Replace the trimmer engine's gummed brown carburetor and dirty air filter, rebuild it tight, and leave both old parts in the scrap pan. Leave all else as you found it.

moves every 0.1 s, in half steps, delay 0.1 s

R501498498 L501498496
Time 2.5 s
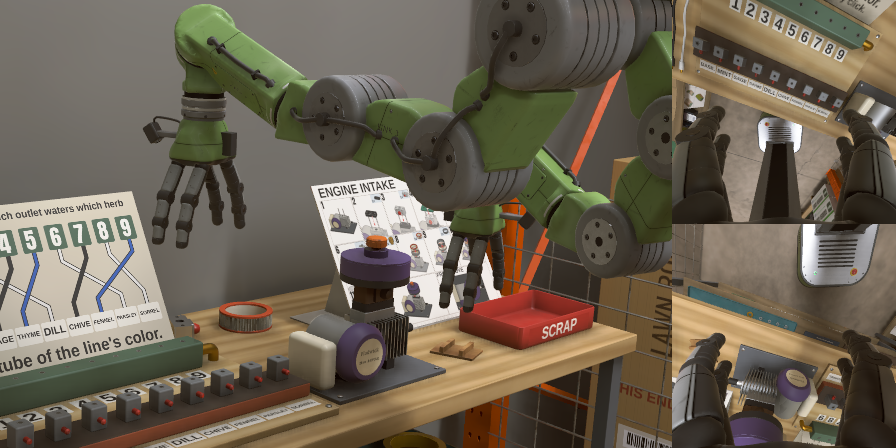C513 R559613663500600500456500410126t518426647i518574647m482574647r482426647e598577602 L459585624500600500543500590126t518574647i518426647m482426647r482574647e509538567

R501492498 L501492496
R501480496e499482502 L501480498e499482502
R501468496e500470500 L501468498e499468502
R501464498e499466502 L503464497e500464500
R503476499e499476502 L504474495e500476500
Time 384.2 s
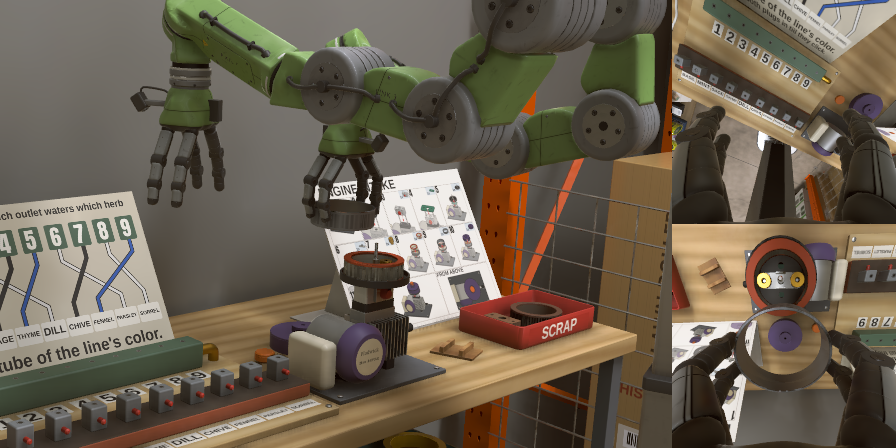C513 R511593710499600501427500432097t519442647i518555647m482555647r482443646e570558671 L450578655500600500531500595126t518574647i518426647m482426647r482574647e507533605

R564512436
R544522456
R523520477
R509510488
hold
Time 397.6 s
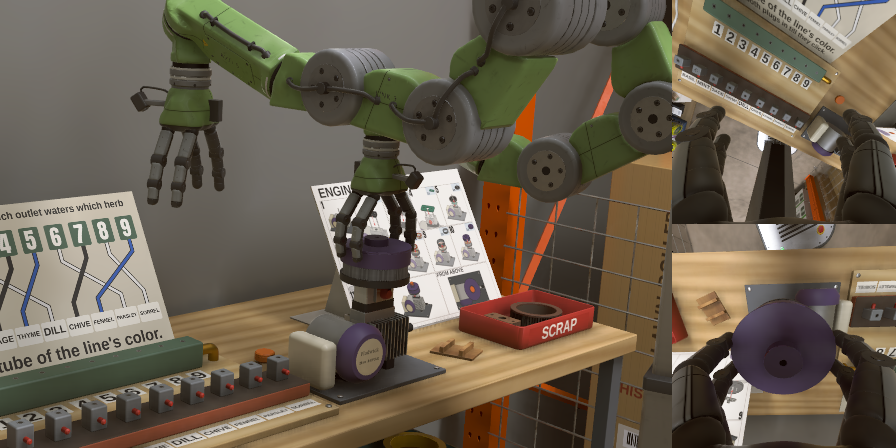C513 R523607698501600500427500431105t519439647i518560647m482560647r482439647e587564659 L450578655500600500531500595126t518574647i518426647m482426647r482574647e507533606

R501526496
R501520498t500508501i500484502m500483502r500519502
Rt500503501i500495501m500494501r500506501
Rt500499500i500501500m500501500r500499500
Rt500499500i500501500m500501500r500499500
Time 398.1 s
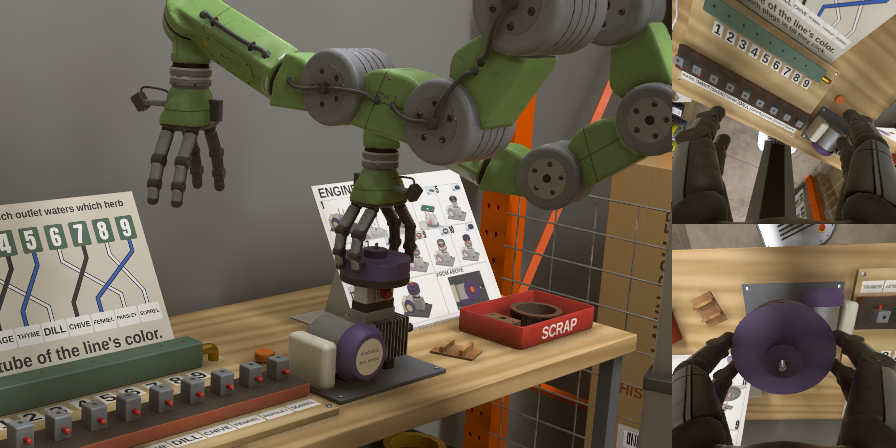C513 R523611698501600500427500431107t519438647i518561647m482561647r482438647e587567659 L450578655500600500531500595126t518574647i518426647m482426647r482574647e507533606

Rt500498500i500502500m500502500r500498500
Rt500498500i500502500m500502500r500498500
R501500496t500495500i500505500m500506500r500495500
Rm500505500r500496500
Ri500504500
Rt500500499
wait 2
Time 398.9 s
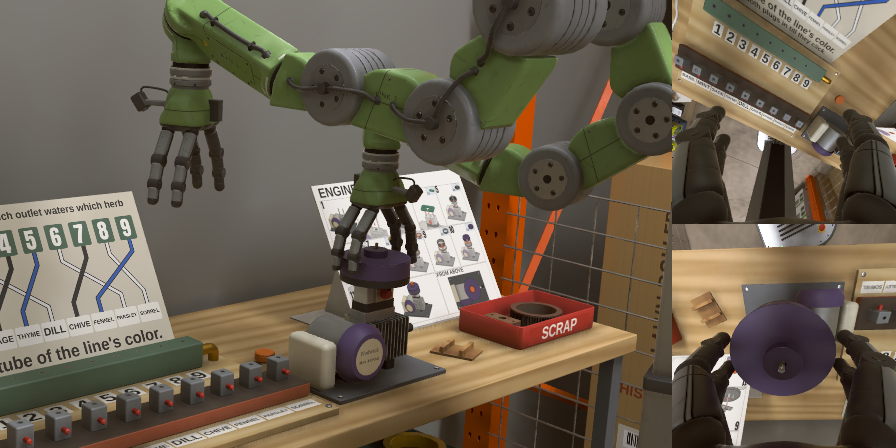C513 R523611697501600500427500431120t519432647i518568647m482568647r482432647e587567659 L450578655500600500531500595126t518574647i518426647m482426647r482574647e507533606

R501484498
R501468498
R501458498
R498460499500498500500t499503500i500498500m500497500r500503500
R485466501500496500500t499509500i500493500m500492500r500509500
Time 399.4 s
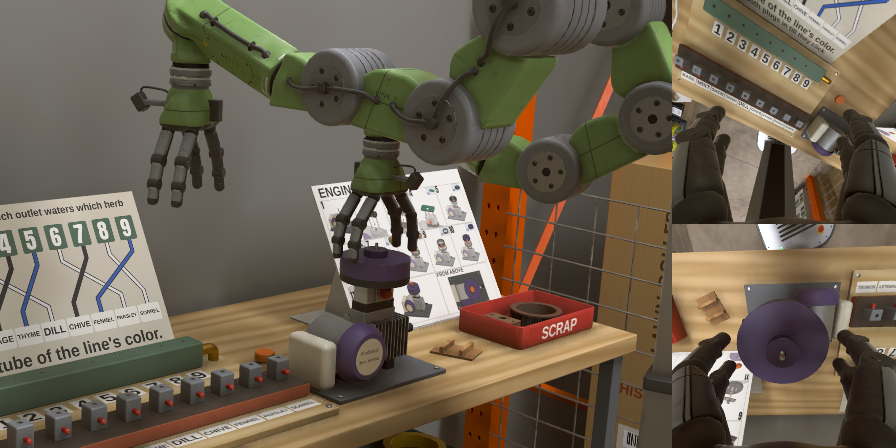C513 R523605698500600500427500431120t519432646i518568647m482568647r482432647e586564659 L450578655500600500531500595126t518574647i518426647m482426647r482574647e507533606

R472478501500492500500t500512500i500489500m500488500r500512500
R461488501500484500500t500510500i500489500m500489500r500512500
R460496500500478500500t500506500i500490499m500489500r500512500
R458496500500474500500t500504500i500489500m500488500r500512500
R459496502502470501500t500504500i500489500m500488500r500512500
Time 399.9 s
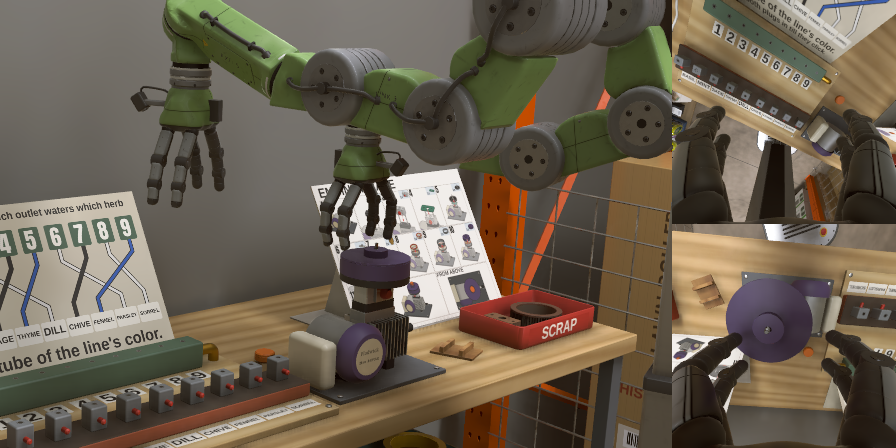C513 R513602698501600500438501421089t518447647i518552647m482550647r482451647e578560663 L450578655500600500531500595126t518574647i518426647m482426647r482574647e507533606

R460496500501468503500t500506500i500488500m500488500r500512500
R461500501499468502500t500508500i500488500m500488500r500512500
R461500501499468502500t500509500i500488500m500488500r500512500
R460504500499468502500t500509500i500489500m500495500r500505500
R460508500501470503500t500509500i500495500m500495500r500505500
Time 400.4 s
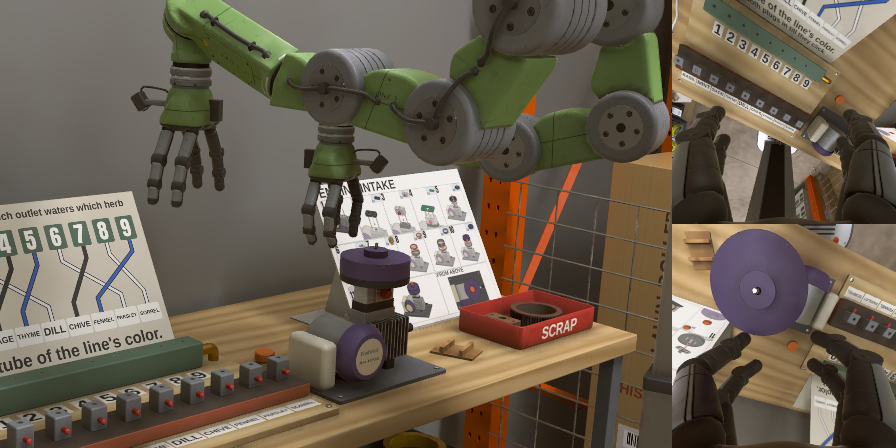C513 R502602699501600500463500407060t518458647i518534647m482534647r482467647e569558666 L450578655500600500531500595126t518574647i518426647m482426647r482574647e507533606

R463516502502470501500t500511500i500496500m500496500
R470522502502468501500t500502500i500495499m500494499r500506499
R472526501499468502500t500506499i500487497m500487497r500512497
R475530499499468502500t500504500i500499500m500499500r500501500
R475530499501468503500t500506499i500496499m500496499r500504499
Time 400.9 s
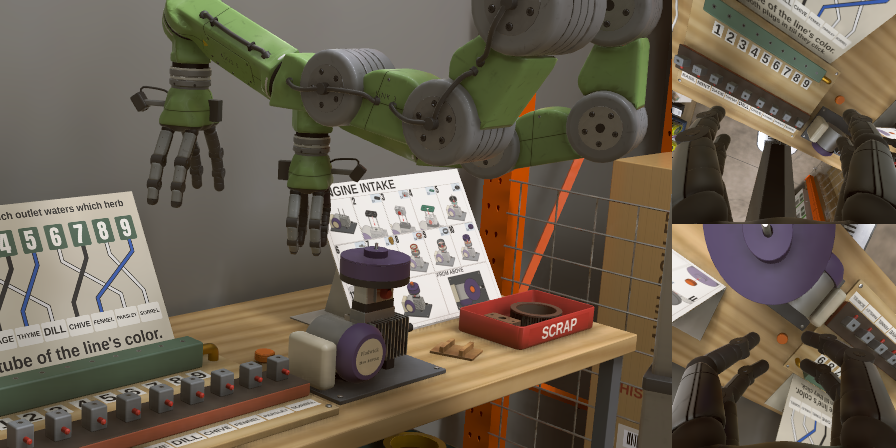C513 R494608700501600500491500400040t518469646i518524645m482524645r482476645e563558668 L450578655500600500531500595126t518574647i518426647m482426647r482574647e507533605

R477532498501468503500t500501500i500506501m500506501r500494501
R477532500501468503500i500504501
R477532500500468500500t500499501r500495501
R477530500500468500500
R477530500501468503500
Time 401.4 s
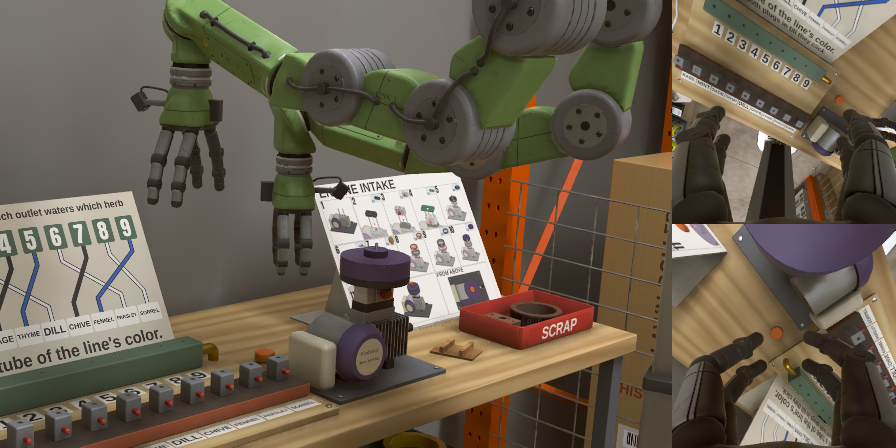C513 R488616700501600500517500401044t518470646i518529647m482529646r482470646e559559669 L450578655500600500531500595126t518574647i518426647m482426647r482574647e507533605

R475532499501468503500
R475532499499470502500
R477530500501470503500
R477530500501468503500
R477532498502468501500
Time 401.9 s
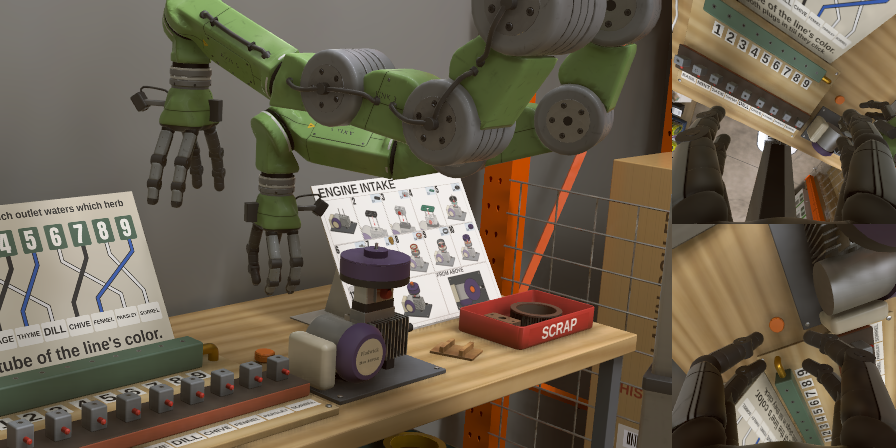C513 R480625700500600500546500411044t518470647i518530647m482530646r482470646e552558671 L450578655500600500531500595126t518574647i518426647m482426647r482574647e507533605

R478532501500468500500
R483536500499470502500e476488508
R487536500501474503500
R494538498501480503500
R498538499501488503500
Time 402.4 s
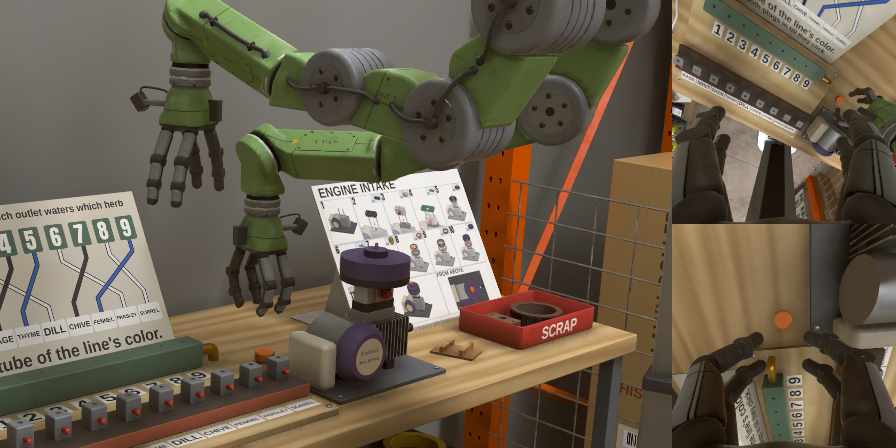C513 R475635701500600500566500425044t518470647i518530647m482530646r482470646e546556672 L450578655500600500531500595126t518574647i518426647m482426647r482574647e507533605

R501534498499492502500
R503520499
hold
hold
hold
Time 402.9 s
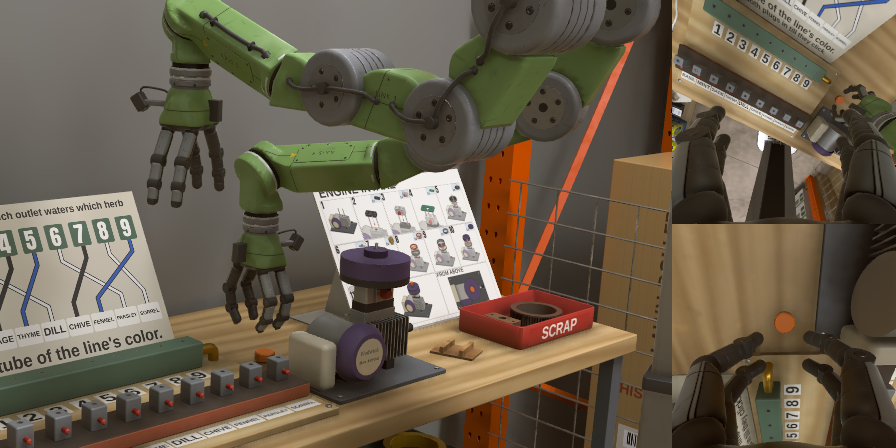C513 R475640701500600500569500428044t518470647i518530647m482530646r482470646e545557673 L450578655500600500531500595126t518574647i518426647m482426647r482574647e507533605

hold
hold
hold
R504498499
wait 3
R501502496 L503502497
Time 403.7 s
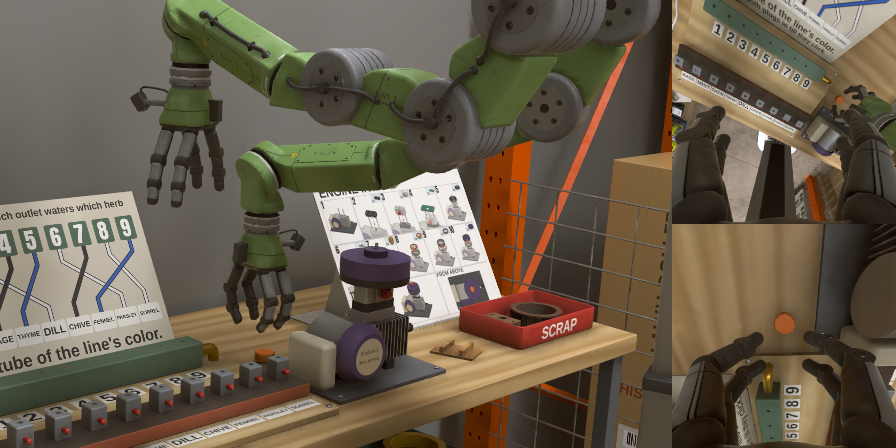C513 R475640701500600500569500427044t518470647i518530647m482530646r482470646e545557673 L450578655500600500531500595126t518574647i518426647m482426647r482574647e507533605

R501512496e493510502 L503514497e497514503
R503524499e493524502 L503526497e497528503
R504528499e495528502 L501528498e495530502
R503516499e495518502 L501514498
Re496504501
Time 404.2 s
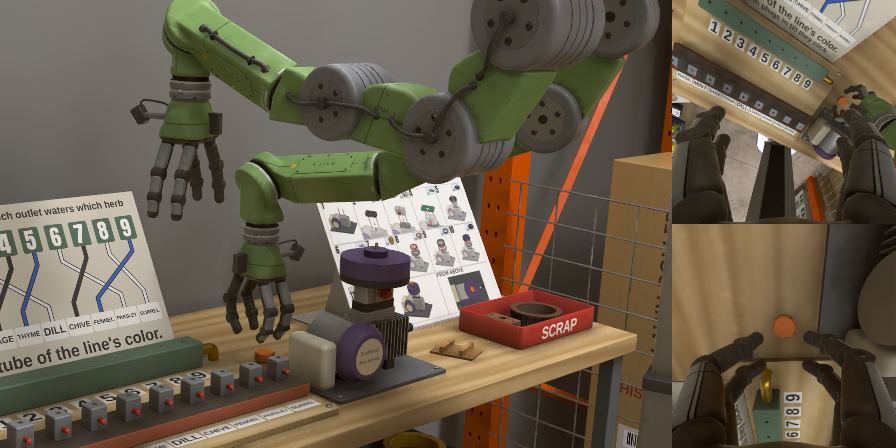C513 R475645701500600500569500427044t518470647i518530647m482530646r482470646e545562673 L450583655500600500531500595126t518574647i518426647m482426647r482574647e507538605

hold
L503498497
hold
hold
R503504499
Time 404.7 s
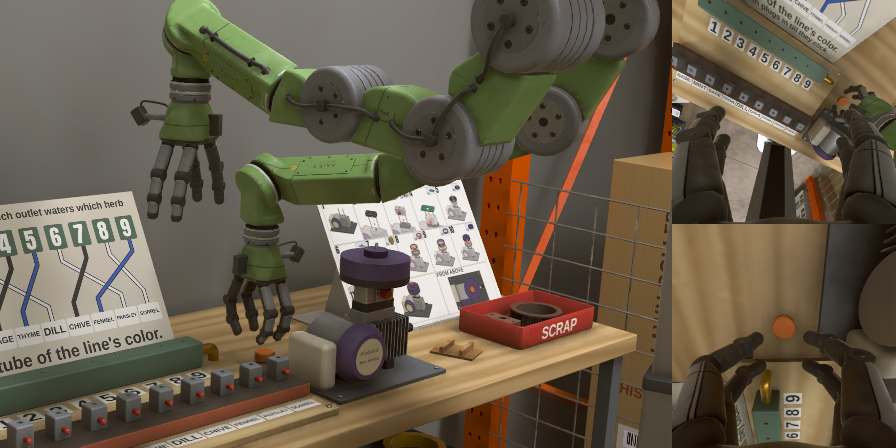C513 R475645701500600500569500427044t518470647i518530647m482530646r482470646e545562673 L450583655500600500531500595126t518574647i518426647m482426647r482574647e507538605

R503510499
R503510499
hold
R503500499
hold
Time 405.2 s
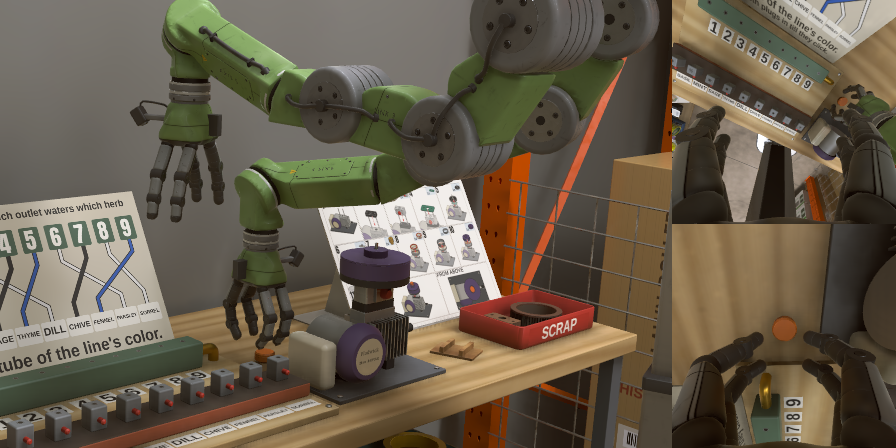C513 R475647701500600500569500427044t518470647i518530647m482530646r482470646e545562673 L450583655500600500531500595126t518574647i518426647m482426647r482574647e507539605

hold
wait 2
R501516496
R502534494
R504540495
R503530497
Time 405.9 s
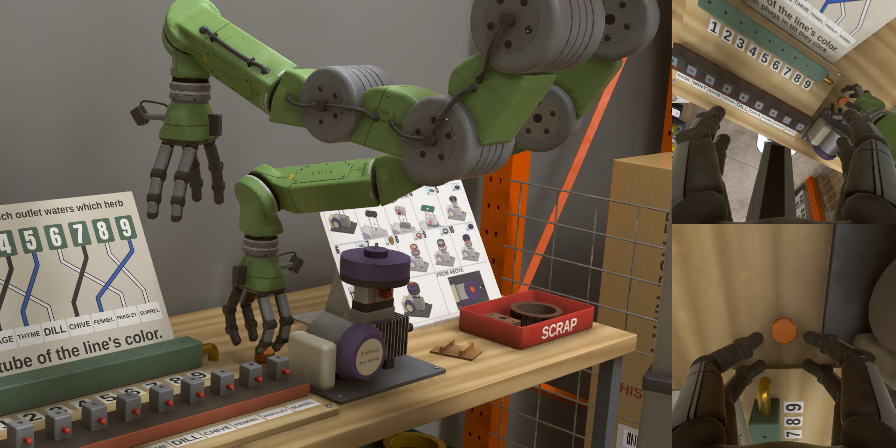C513 R475652701500600500569500428044t518470647i518530647m482530646r482470646e543562673 L450583655500600500531500595126t518574647i518426647m482426647r482574647e507539605

R503516499
hold
hold
Rt500503500i500497500m500498500r500502500
Rt500509500i500491500m500492500r500508500
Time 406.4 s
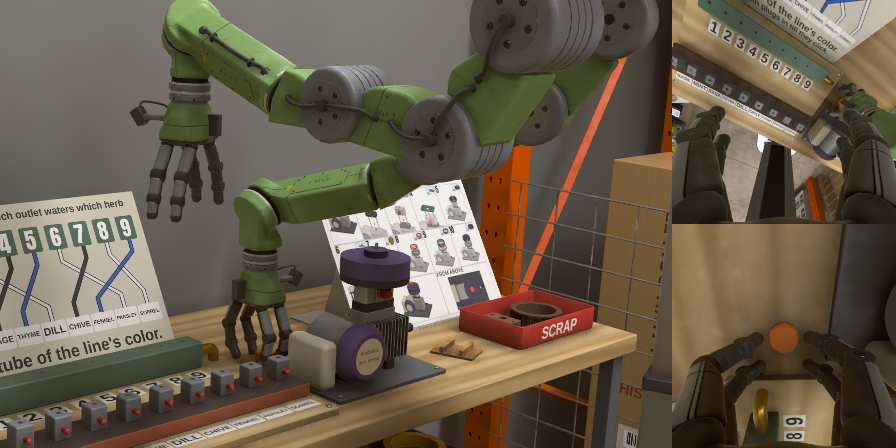C513 R475655701500600500569500427044t518470647i518530647m482530646r482470646e542562674 L450583655500600500531500595126t518574647i518426647m482426647r482574647e507539605

Rt500503500i500498500m500499500r500502500
Rt500505499i500492498m500493499r500508499
Rt500510497i500485495m500485496r500515496
Rt500515495i500478493m500478493r500521493
Ri500481493m500483494
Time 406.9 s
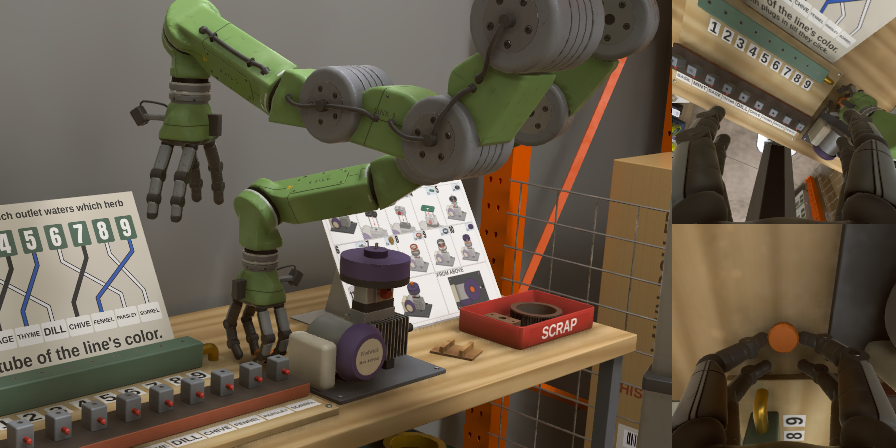C513 R475655701500600500569500427030t518477646i518522646m482521645r482480645e542562674 L450583655500600500531500595126t518574647i518426647m482426647r482574647e507538605

Rt500515495i500481494m500490497r500510497
Rt500515495i500481494
Rm500497500r500503500
Ri500480493r500503499
hold
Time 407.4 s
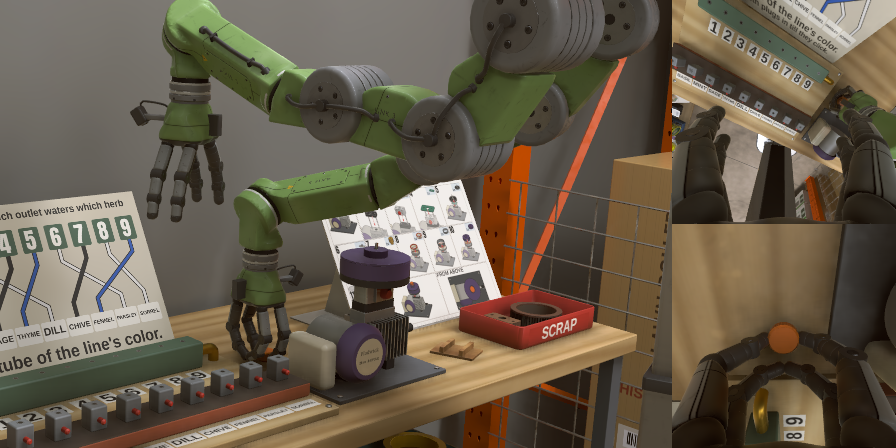C513 R475655701500600500569500427027t518479646i518521646m482506642r482493642e542562674 L450583655500600500531500595126t518574647i518426647m482426647r482574647e507539605

R503488497e493486502 L503488499e497488503
R503474497e493472502 L503474497e497474503
R503464499e493462502 L503464497e497464501
R505468498e495466502 L503472497e497470501
L503484497
